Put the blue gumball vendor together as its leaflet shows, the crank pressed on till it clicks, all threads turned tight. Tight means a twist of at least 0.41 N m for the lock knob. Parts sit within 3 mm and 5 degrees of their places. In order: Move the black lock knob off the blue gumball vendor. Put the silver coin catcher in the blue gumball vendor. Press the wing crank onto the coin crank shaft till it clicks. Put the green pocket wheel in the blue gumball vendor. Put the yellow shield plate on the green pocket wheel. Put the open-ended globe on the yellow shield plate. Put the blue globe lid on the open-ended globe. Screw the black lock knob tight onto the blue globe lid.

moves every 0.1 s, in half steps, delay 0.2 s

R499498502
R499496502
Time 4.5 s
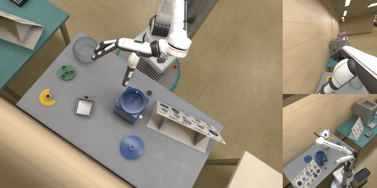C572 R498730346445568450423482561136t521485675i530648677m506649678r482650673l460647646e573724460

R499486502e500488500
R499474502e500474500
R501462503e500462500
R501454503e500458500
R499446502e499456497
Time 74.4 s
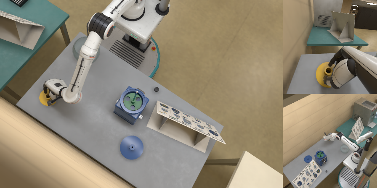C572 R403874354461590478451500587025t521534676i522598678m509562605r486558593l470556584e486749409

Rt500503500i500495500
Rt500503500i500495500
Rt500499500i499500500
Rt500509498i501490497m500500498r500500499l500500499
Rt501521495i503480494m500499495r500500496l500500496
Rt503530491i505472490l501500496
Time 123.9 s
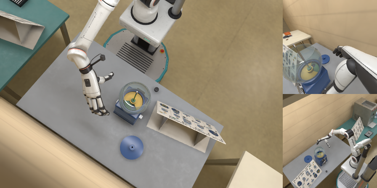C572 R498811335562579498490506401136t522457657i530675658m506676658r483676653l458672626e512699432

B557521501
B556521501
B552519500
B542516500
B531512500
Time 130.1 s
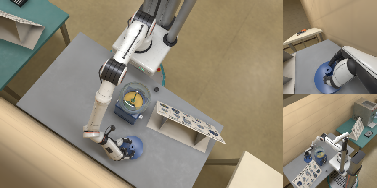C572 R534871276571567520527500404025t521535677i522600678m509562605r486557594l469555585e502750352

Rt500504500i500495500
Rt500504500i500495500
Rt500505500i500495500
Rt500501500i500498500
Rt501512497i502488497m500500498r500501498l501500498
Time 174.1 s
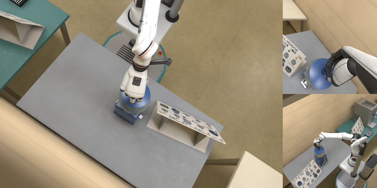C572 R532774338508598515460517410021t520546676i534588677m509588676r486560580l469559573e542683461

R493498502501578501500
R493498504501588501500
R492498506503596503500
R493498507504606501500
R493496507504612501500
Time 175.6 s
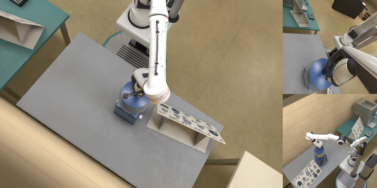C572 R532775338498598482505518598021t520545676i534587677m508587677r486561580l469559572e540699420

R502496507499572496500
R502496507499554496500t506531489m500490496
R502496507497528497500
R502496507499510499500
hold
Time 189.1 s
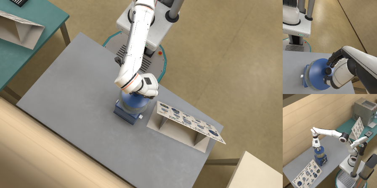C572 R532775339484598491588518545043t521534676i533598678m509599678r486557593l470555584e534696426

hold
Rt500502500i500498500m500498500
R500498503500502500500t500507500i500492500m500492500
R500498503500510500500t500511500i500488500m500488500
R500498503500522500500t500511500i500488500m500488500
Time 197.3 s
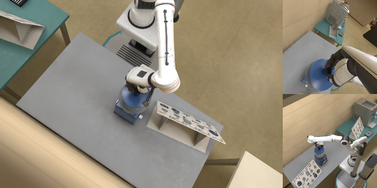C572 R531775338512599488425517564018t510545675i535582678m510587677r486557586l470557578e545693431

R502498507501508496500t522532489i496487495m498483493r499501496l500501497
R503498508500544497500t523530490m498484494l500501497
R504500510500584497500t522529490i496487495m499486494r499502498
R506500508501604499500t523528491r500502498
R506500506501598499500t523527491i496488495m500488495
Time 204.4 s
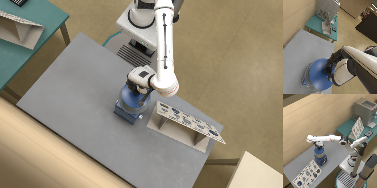C572 R532775339510598486441517579015t509548674i535585677m508584675r486560580l469559572e545695428

hold
R496498504500502497500t518529491i496487496m499491496
R494498503500490497500t508510498i499496499m500497499
R494492503501478499500t500499500i501500500m500501500
R497468506501482499500i501501500
R503440511t500499500i500502500m500502500
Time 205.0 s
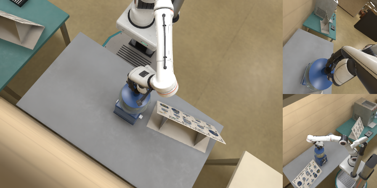C572 R532775339511599487437517575017t509547675i535586677m508584675r486561579l469559572e545694429

R520434534499500499500t500498500i500503500m500503500
R539446557t505490501i499509501m500510502r500500504l501498505
R552460575t508485501i499515501m501516502r500498505l500498505
R557472583t508482501i499519501m501520502r500497510l501497508
R558478584t506483501i499518500m500518501r500499506
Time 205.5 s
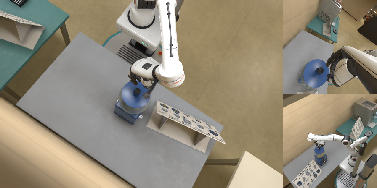C572 R539761349512598486433518572037t515538676i534596678m508595677r486560583l469557576e546688441

R557478583i500510500m500510500r500500505l500500504
R548482569i500503500m500504500r500500503l500500502
R536488552t501498500r500500503l500500503
R517494528
Rr500499502l501500502
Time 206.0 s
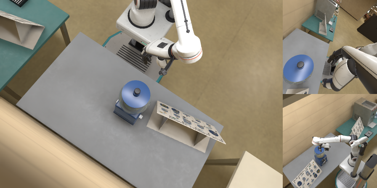C572 R553756368512598486433518572070t520521677i534613678m509612678r486558592l469556583e546684457

hold
R499500501
hold
hold
hold
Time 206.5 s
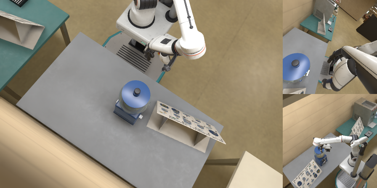C572 R553756369512598487433518572070t521521677i534612678m509612678r486557594l470556585e546684457

hold
hold
hold
hold
hold
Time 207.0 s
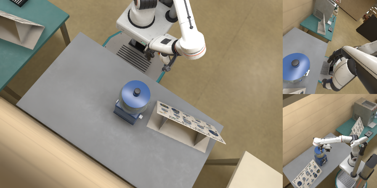C572 R553756369512598487433517572070t521521677i534612678m509612678r486557594l470556585e546684457

hold
hold
hold
hold
hold
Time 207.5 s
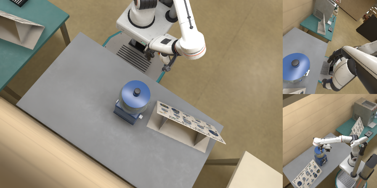C572 R553756369512598487433518572070t521521677i534612678m509612678r486557594l470556585e546684457

done
